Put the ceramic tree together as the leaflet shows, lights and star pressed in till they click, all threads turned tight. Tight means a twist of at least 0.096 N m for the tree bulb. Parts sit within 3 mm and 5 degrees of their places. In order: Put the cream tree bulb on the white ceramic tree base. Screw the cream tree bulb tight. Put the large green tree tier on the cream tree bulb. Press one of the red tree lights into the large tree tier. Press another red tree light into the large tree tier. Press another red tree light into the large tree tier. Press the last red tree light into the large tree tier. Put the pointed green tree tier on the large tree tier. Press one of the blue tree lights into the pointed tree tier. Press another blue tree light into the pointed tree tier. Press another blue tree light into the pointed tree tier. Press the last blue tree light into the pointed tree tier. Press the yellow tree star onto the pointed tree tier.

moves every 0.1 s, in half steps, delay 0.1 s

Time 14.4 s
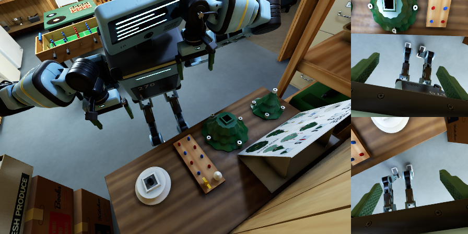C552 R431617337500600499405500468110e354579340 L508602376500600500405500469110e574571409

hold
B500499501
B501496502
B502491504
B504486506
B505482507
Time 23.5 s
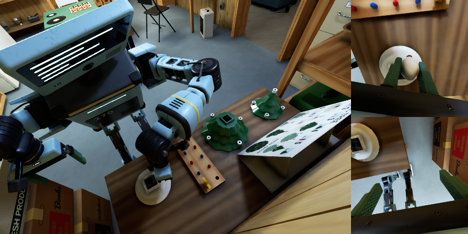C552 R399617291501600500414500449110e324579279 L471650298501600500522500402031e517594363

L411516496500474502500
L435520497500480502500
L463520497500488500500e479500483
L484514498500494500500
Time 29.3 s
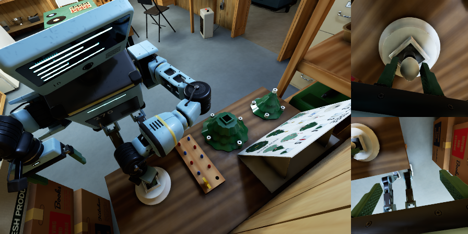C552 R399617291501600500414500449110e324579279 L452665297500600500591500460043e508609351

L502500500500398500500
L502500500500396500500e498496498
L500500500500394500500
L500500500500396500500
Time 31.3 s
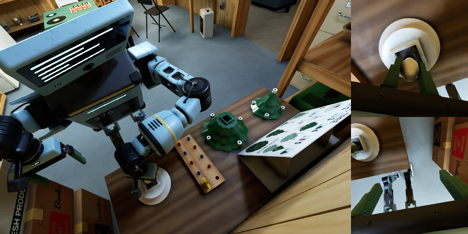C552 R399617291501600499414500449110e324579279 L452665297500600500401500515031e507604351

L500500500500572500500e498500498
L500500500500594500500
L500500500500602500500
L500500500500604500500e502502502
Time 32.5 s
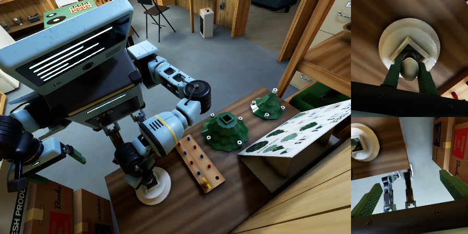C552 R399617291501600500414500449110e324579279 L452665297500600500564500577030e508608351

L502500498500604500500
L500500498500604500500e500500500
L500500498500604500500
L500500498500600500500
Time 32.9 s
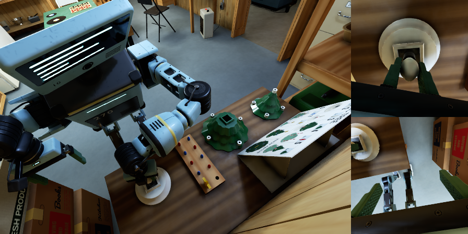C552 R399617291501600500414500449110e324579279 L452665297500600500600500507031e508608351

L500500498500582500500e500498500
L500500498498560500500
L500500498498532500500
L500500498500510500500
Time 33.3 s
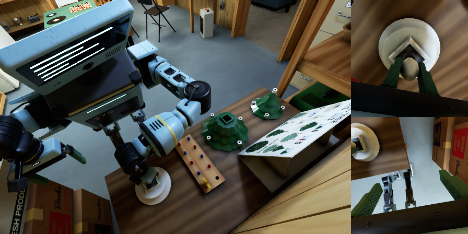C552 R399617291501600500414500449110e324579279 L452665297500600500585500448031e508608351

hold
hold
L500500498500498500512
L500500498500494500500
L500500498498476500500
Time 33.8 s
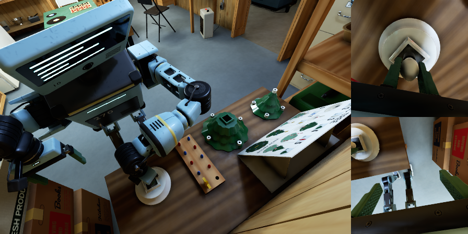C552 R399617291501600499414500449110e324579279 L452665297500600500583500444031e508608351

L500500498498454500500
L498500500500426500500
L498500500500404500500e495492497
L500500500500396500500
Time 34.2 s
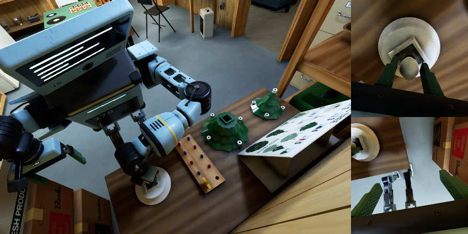C552 R399617291501600500414500449110e324579279 L452665297500600499597500475043e508609351

L500500500500396500500
L500502500500398500500e498496498
L500500500500398500500
L500498500500396500500
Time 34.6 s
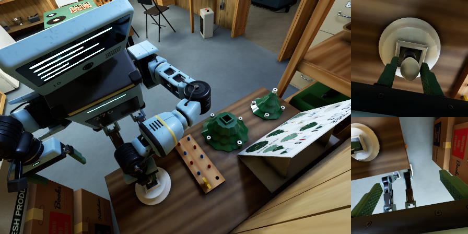C552 R399617291501600500414500449110e324579279 L452665297501600500586500551043e507608351

L500500500500394500500e498496498
L500502500500394500500
L500500500500396500500e498494498
L500500500500396500500
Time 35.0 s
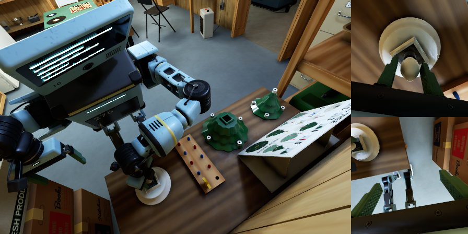C552 R399617291501600500414500449110e324579279 L452665297501600500523500597043e507607351

L500498500500396500500
L500500502500396500500e503492504
L500500500500396500500
L500500500500396500500
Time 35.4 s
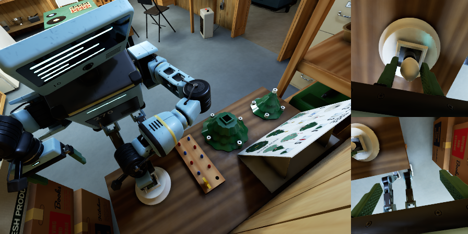C552 R399617291501600500414500449110e324579279 L452665297500600501446500584043e507606351

L498502500500400500494e500496500
L500500500500418500500
L500498500500442500486
L500498500500470500500
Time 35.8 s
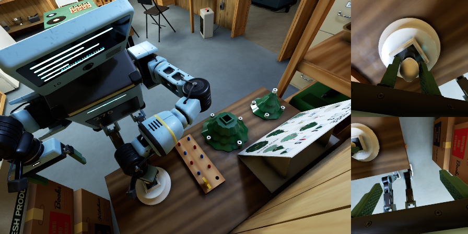C552 R399617291501600500414500449110e324579279 L452665297500600500404500527037e507605351

L500500500500494500500
L500500500500520500500
L500500500500544500500
L500500500500570500500e498498498
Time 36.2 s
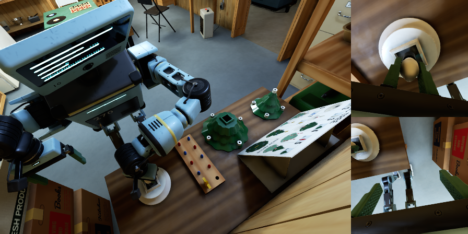C552 R399617291501600500414500449110e324579279 L452665297500600500402500520031e507605351

L500500500500588500500
L500500500500594500500
L500500500500596500500e500502500
L500500500500598500500
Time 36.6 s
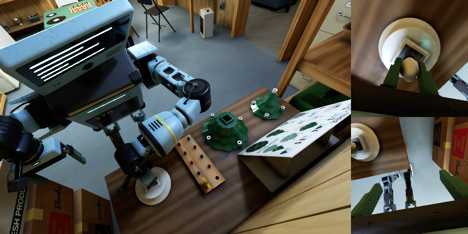C552 R399617291501600500414500449110e324579279 L452665297500600501432500573031e507606351

L500500500500598500500
L500500500500598500500e502502502
L500500500500596500500
L500500500500596500500
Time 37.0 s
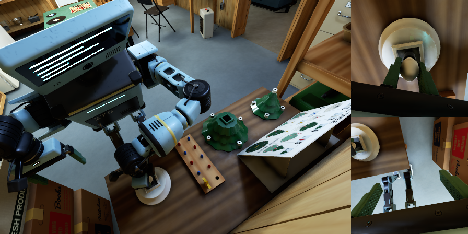C552 R399617291501600500414500449110e324579279 L452665297500600500490500600031e507607351

L500500500500598500500e500502500
L500500500500598500500
L500498498500598500500
L500498498500598500500e500500500
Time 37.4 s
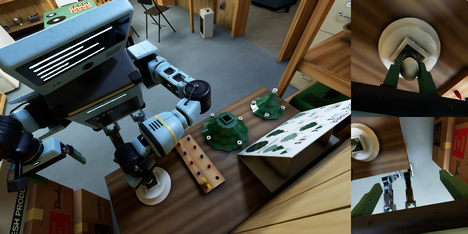C552 R399617291501600499414500449110e324579279 L452665297500600500568500574031e508607351

L500498498500596500500
L500498498500596500500
L500498498500596500500e500500500
L500498498500580500500
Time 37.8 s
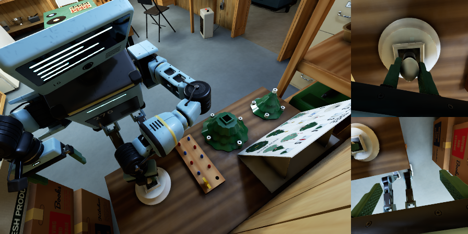C552 R399617291501600500414500449110e324579279 L452665297500600500600500508031e508609351

L500498498500564500500
L500498498500550500500
L500498498500538500500
L500498498500530500500
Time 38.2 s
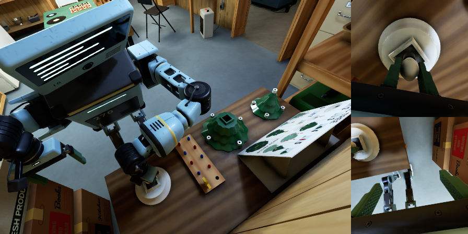C552 R399617291501600500414500449110e324579279 L452665297500600500591500459031e508609351

L500498500500522500500
L500498500500512500500
hold
hold
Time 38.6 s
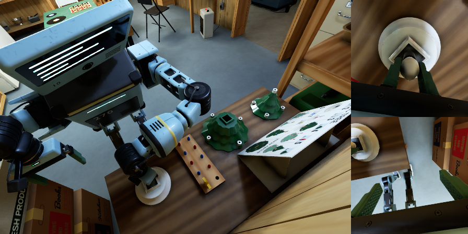C552 R399617291501600500414500449110e324579279 L452665297500600500584500445031e508609351

L500498500500502500511
hold
hold
hold
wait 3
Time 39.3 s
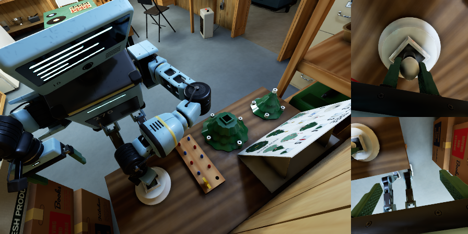C552 R399617291501600500414500449110e324579279 L452665296500600500583500444039e508609351

hold
L500498500
L500482500e503484504
L500464502e500472502
L500450502500498500500
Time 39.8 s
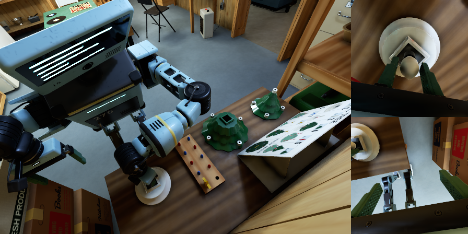C552 R399617291501600500414500449110e324579279 L452664297500600500583500444042e508608351

L505442503500492500533
L522448515500476500500
L542462531500458500500
L562472544500442500500
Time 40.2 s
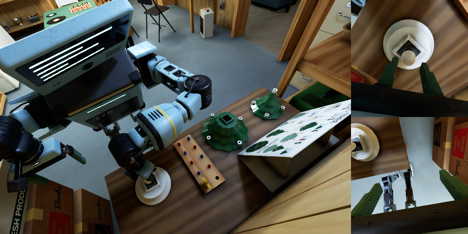C552 R399617291501600500414500449110e324579279 L454652298500600500587500451042e509602353

Re498500500 L574478555500434500500e559482567
L580484558500432500500e559484575
L579488558500432500500e555490579
L579490558502432500500
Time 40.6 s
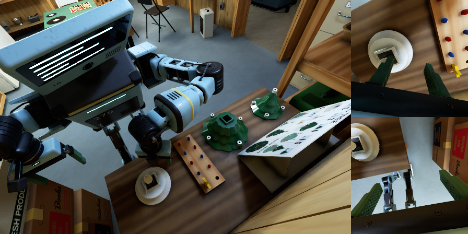C552 R399617291501600500414500449110e324579279 L470647309500600499600500498066e522598367

L580492558502432500500
L580494558500432500500
L580494558500430500500e534500588
L580494558502430500500e528500587
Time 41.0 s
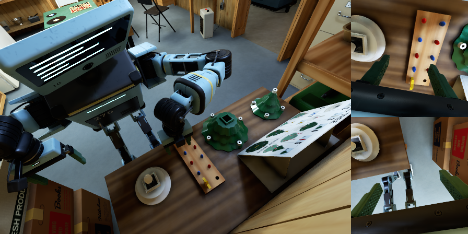C552 R399617291501600500414500449110e324579279 L486645320500600500591500542075e532599386

L579496558502432500500e521504584
L580498558500432500500e518508588
L580498558500432500500e511508583
L580498558502432500500
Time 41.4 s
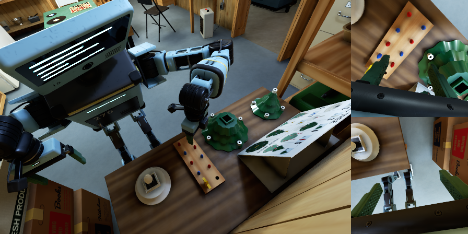C552 R399617291501600500414500449110e324578279 L504644333500600500556500583075e537599405

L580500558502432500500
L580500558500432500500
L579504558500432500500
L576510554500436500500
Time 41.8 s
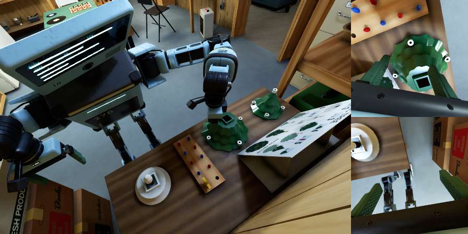C552 R399617291501600500414500449110e324579279 L524644347500600500500500600075e538603423

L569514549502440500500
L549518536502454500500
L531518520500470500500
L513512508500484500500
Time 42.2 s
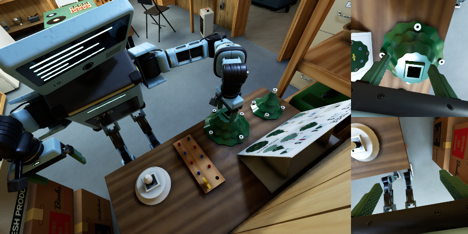C552 R399617291501600500414500449110e324579279 L539647358500600500457499590075e537606434

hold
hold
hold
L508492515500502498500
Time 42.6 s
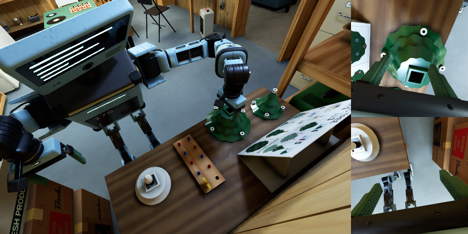C552 R399617291501600500414500449110e324579279 L540648359500600500450499587075e536607435

L516484532
L522482545
L525488549500502500500
L519506536
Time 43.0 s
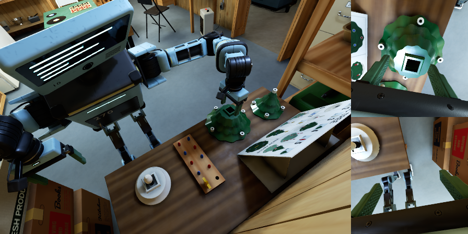C552 R399617291501600500414500449110e324579279 L544646365500600500451500587075e535607441

L511524519500502500500
L503520506
L500506502
hold
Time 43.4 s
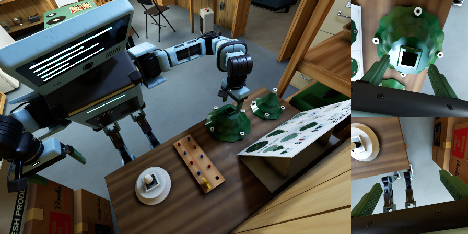C552 R399617291501600500414500449110e324579279 L546648370500600500452500588075e533609445

hold
L500510500
L500520500500498500500
L502528500
L502532500
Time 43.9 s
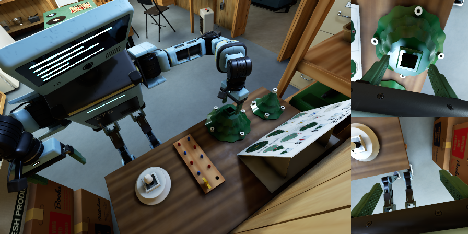C552 R399617291501600500414500449110e324579279 L546651370500600500452500587075e533609446

L500528500
L500522500
L500512500
hold
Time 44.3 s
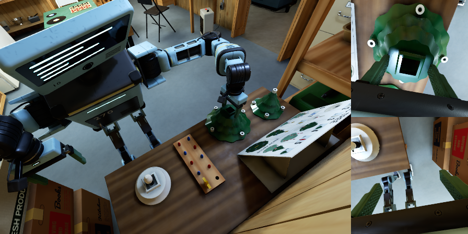C552 R399617291501600500414500449110e324579279 L547657370500600500452500587075e533610446

hold
L500500500500500500462
hold
hold
hold
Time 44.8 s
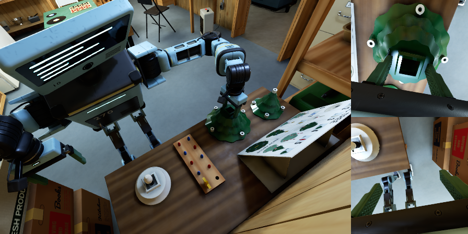C552 R399617291501600500414500449110e324579279 L547657370500600500451500587057e533610447

hold
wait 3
L500486500
L496470499
L482454486
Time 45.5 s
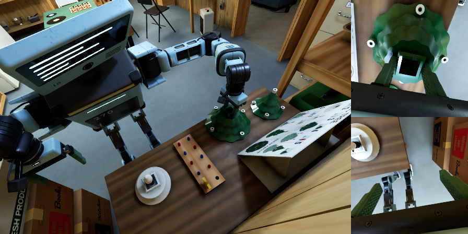C552 R399617291501600500414500449110e324579279 L547656370500600500452500587048e533610447

L466444472
Re498500500 L448444457e512474458
L434450446
L428454443500502500500
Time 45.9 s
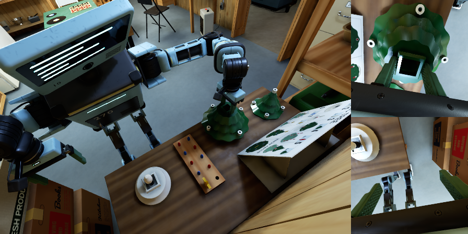C552 R399617291501600499414500449110e324579279 L539646365500600500451500587048e535607441

L423460442
L425464440
L425466440e504466427
L423466440e500464425
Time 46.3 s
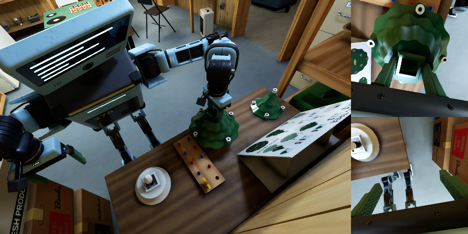C552 R399617291501600500414500449110e324579279 L525639354500600500452500588048e537601426

L425468441e496468424
L432472447e492472428
L443476455e490474441
L459482467e490480455
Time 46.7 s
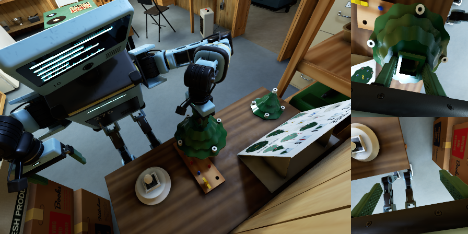C552 R399617291501600500414500449110e324579279 L507632339500600500452500588048e536594409

L473488479e491488467
L486492490e496494484
L495496497500502500500e497494494
hold
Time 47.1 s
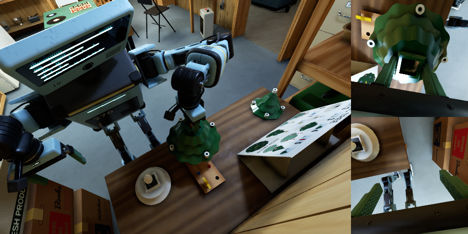C552 R399617291501600500414500449110e324579279 L500629334500600500452500588048e535591401

hold
L493486495
L482476486
L464474473
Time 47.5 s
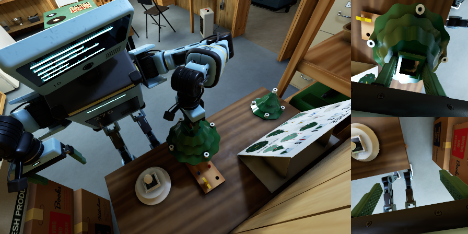C552 R399617291501600500414500449110e324579279 L499629333500600500453500588048e534590401

L448478459
L434478446
L423480442e459468423
L419484440
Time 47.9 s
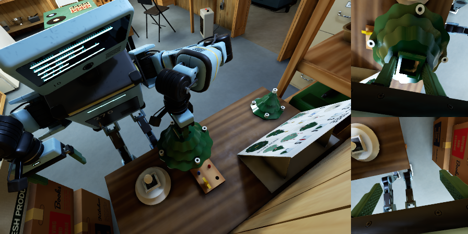C552 R399617291501600500414500449110e324579279 L489624325500600500453500588048e530586388

L421486438498500498500
L421490438
L421494438e440484427
L423498438500502500500e436486432
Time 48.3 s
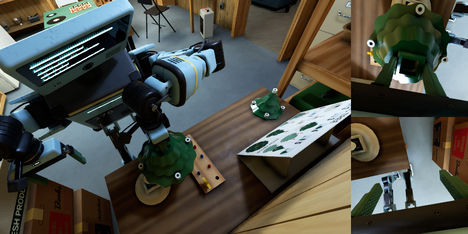C552 R399617291501600500414500449110e324579279 L471622311501600500452500588048e518581371

L425504441e437494438
L439518454e449504450
L459530469e467512466
L482540484e487518480
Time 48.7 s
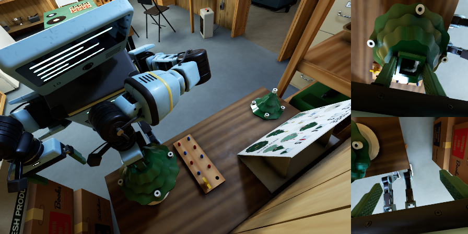C552 R399617291501600500414500449110e324579279 L454624299501600500453500588048e505580357

L495548497e503524490
L500550500e510524497
L502548502e510522499
L500540502e506518497
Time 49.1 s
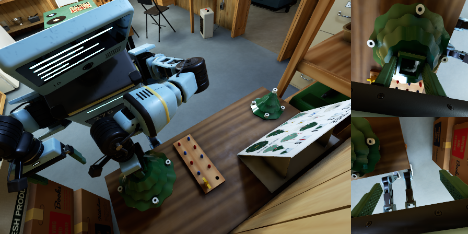C552 R399617291501600500414500449110e324579279 L452635297501600500453501588048e504586354

L500530500e504514497
L500514500e502506500
hold
hold
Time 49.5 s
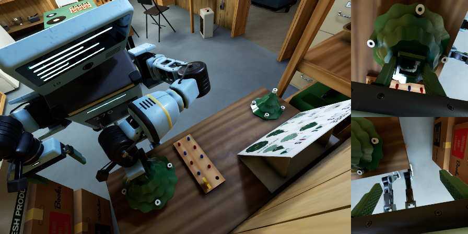C552 R399617291501600500414500449110e324579279 L452643297500600500453500588048e505589353

hold
hold
L498500500
L498504500
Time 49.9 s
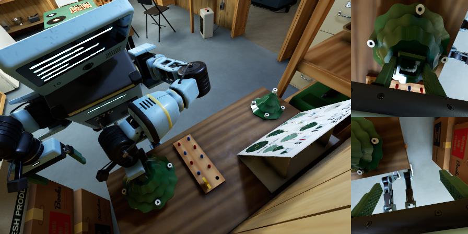C552 R399617291501600500414500449110e324579279 L452642297500600500453500588048e505589353

L498506500
L500506500
L500508500
L500506500
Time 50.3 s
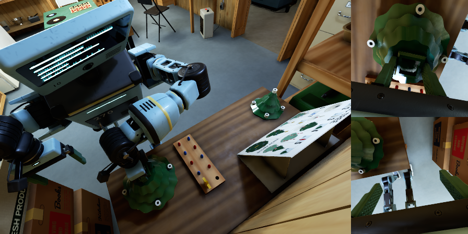C552 R399617291501600500414500449110e324579279 L452645297500600500453500588048e505590353

L500506502
L500506502
L500506502502500500500
L500506500
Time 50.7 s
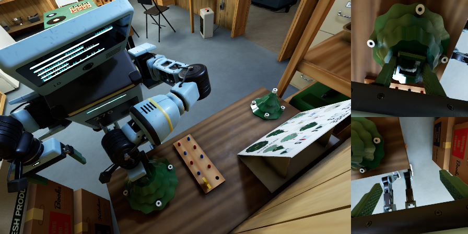C552 R399617291501600500414500449110e324579279 L452647297501600500453501588048e506591353

L500506500
L498510502
L500496500
L498496500
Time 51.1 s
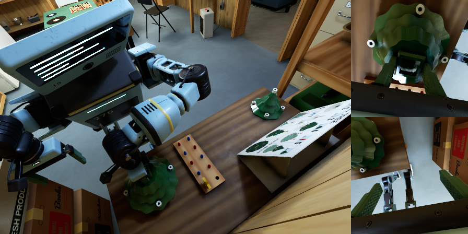C552 R399617292501600499414500449110e324579279 L452647297500600500453500588048e506592353

hold
hold
hold
hold
L500500502500500500514
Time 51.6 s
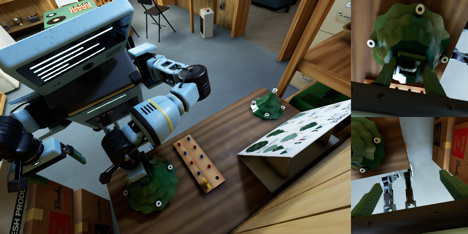C552 R399617291501600500414500449110e324579279 L452647297501600500453500588048e506592353

hold
hold
L500500500502500500500
L500494500
